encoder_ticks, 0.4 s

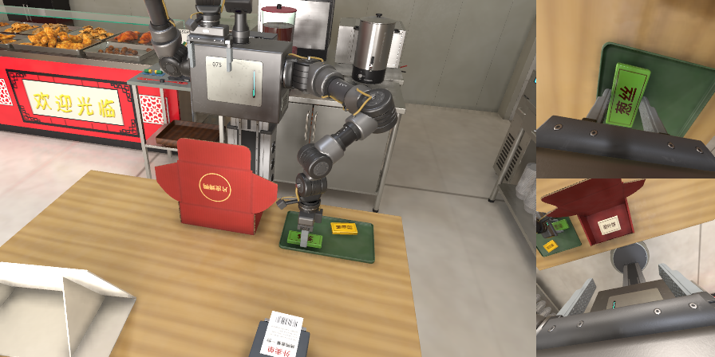R joints 157 6 -101 108 -57 62 -156, 317 -11 488, 0 0 -100, 0 -100 0, 110. L joints 95 45 -123 101 -60 -2 57, 493 359 23, 0 0 -100, -100 -5 0, 49. Torso joints 731. Base. Camera 1421 447 836, -82 -19 -54, -25 97 4
3839,2117,903,3272,1396,2753,278,110,3129,2560,648,3199,1360,2026,2700,49,731,0,0,2048

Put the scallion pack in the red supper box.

3836,2118,904,3276,1397,2749,282,110,3212,2584,681,3363,1281,2034,2829,37,733,0,0,2048
